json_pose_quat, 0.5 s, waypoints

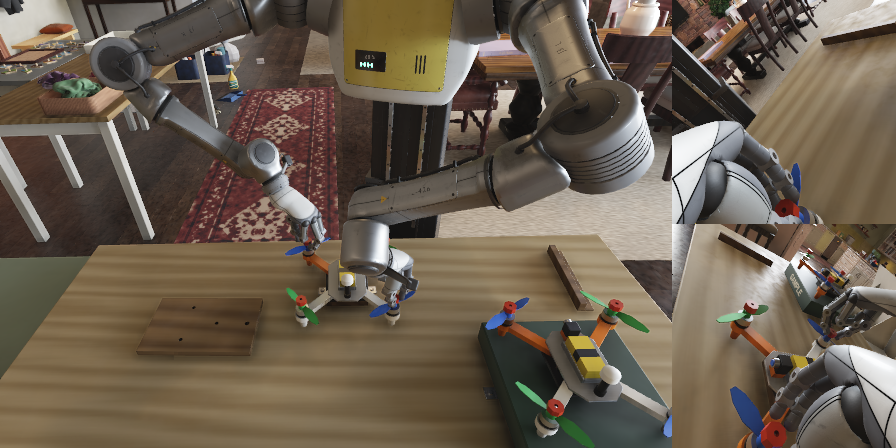R 278 -157 903, 0 0 -100, 24 97 0, 29, tips 15 27 134, 27 73 135, 7 72 135, -11 45 63. L 389 98 903, 0 0 -100, 98 -17 0, 12, tips 17 -38 133, 25 -65 135, 5 -67 135, -11 -47 60. Base. Camera 976 220 1532, -74 -31 -59, -37 93 -3
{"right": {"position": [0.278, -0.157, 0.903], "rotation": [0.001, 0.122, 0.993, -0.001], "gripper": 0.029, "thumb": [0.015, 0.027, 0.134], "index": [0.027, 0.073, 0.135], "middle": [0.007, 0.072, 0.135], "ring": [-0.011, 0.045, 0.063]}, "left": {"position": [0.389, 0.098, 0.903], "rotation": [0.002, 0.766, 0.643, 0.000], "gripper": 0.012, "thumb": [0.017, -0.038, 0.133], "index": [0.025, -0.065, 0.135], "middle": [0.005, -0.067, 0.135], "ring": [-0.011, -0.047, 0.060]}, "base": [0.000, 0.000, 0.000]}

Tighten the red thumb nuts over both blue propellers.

{"right": {"position": [0.276, -0.157, 0.903], "rotation": [-0.001, 0.236, 0.972, -0.001], "gripper": 0.032, "thumb": [0.015, 0.027, 0.135], "index": [0.026, 0.076, 0.135], "middle": [0.007, 0.074, 0.135], "ring": [-0.011, 0.043, 0.071]}, "left": {"position": [0.388, 0.098, 0.903], "rotation": [0.003, 0.767, 0.642, 0.000], "thumb": [0.016, -0.037, 0.133], "index": [0.025, -0.066, 0.135], "middle": [0.005, -0.068, 0.135]}}
